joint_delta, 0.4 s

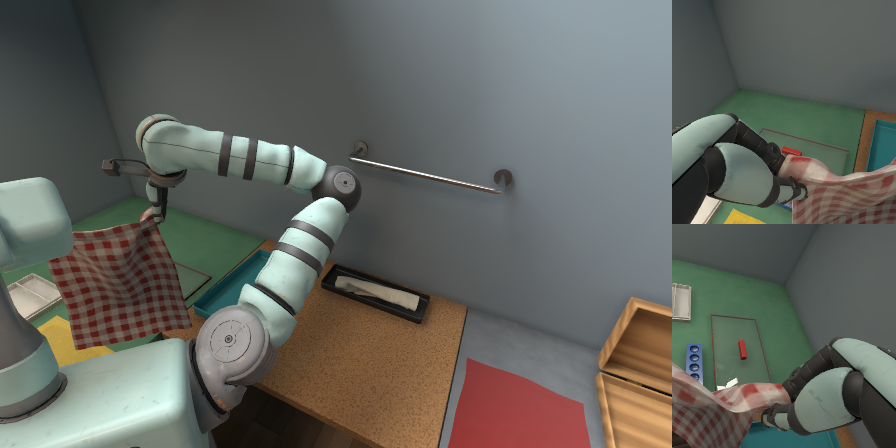R joints 125 80 -64 122 136 -103 114, 409 -124 1182, -8 25 -96, 100 -1 -9, 0, tips 11 32 105, 17 41 105, 4 40 106. L joints 89 62 -20 125 129 -117 135, 412 86 1181, -8 -58 -81, -100 1 9, 0, tips 13 -33 106, 20 -40 105, 4 -40 106. Torso joints 186. Base. Camera -260 -225 1559, 77 -33 -55, -37 -93 4

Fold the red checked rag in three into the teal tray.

R500501500500500500499500t503521492i499487495m500494497 L501500499500500500501500t503478491i495511496m500506496 B500500499
